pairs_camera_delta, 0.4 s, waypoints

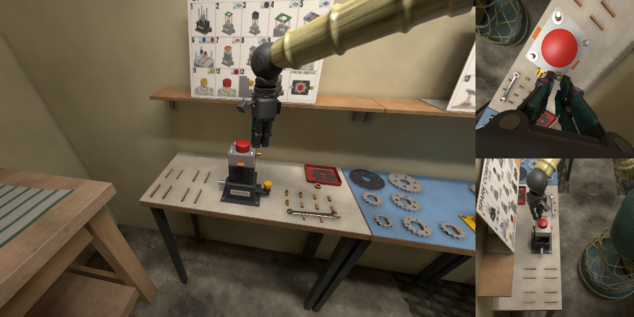R 74 -59 594, -1 82 58, -19 -57 80, 14. Camera 510, 0 -82 -57

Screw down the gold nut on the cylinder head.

position x=-2 y=+7 z=-12 rotation rx=-0.7 ry=+30.1 rz=+21.0 grip=-13
